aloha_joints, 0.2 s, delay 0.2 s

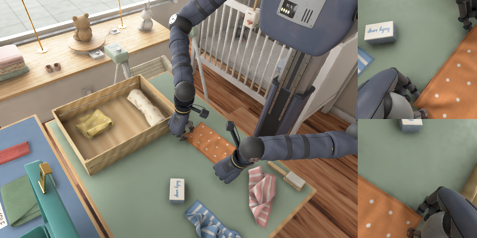R joints 34 33 -73 90 40 -70 56, 397 -133 826, -53 1 -85, 85 3 -53, 11, tips 15 28 124, 15 65 125, 7 43 74, -10 40 66, -22 40 59. L joints 18 22 -46 86 40 -71 25, 393 80 825, -55 -10 -83, -80 33 49, 11, tips 15 -28 124, 15 -65 125, 7 -44 74, -10 -40 66, -22 -39 60. Torso joints 878. Base. Camera 872 328 1604, -46 -51 -72, -76 65 3
[0.313, 0.393, -0.807, 1.501, 0.695, -1.248, 0.430, 0.12, 0.015, -0.028, 0.124, 0.015, -0.065, 0.125, 0.007, -0.044, 0.074, -0.010, -0.040, 0.066, -0.022, -0.039, 0.060, 0.593, 0.578, -1.269, 1.568, 0.704, -1.228, 0.977, 0.11, 0.015, 0.028, 0.124, 0.015, 0.065, 0.125, 0.007, 0.043, 0.074, -0.010, 0.040, 0.066, -0.022, 0.040, 0.059, 0.878, 0.000, 0.000, 0.000]

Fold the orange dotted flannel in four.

[0.366, 0.390, -0.797, 1.500, 0.726, -1.295, 0.429, 0.11, 0.014, -0.028, 0.124, 0.015, -0.065, 0.125, 0.007, -0.044, 0.074, -0.010, -0.041, 0.065, -0.021, -0.039, 0.060, 0.637, 0.561, -1.249, 1.570, 0.738, -1.277, 0.961, 0.11, 0.015, 0.028, 0.125, 0.015, 0.065, 0.126, 0.007, 0.043, 0.074, -0.010, 0.040, 0.066, -0.021, 0.040, 0.059, 0.878, 0.000, 0.000, 0.000]
